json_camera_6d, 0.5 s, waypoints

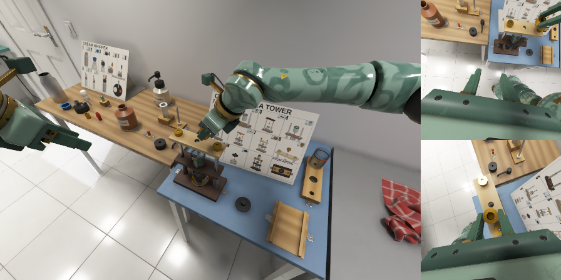R -13 -23 519, -42 40 82, 56 -60 57, 31. L -287 1 382, 29 32 90, 82 40 -41, 42. Base. Head -4 45. Camera 662, 0 -70 -71
{"right": {"position": [-0.013, -0.023, 0.519], "rotation": [-0.716, -0.697, -0.025, 0.560, -0.596, 0.575], "gripper": 0.031}, "left": {"position": [-0.287, 0.001, 0.382], "rotation": [0.487, -0.861, 0.150, 0.824, 0.395, -0.406], "gripper": 0.042}, "base": [0.000, 0.000, 0.000], "head": [-0.067, 0.794]}

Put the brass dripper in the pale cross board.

{"right": {"position": [-0.039, -0.026, 0.545], "rotation": [-0.718, -0.696, -0.029, 0.559, -0.601, 0.571], "gripper": 0.021}, "left": {"position": [-0.286, 0.001, 0.382], "rotation": [0.487, -0.861, 0.150, 0.824, 0.395, -0.406], "gripper": 0.042}, "base": [0.000, 0.000, 0.000], "head": [-0.065, 0.795]}
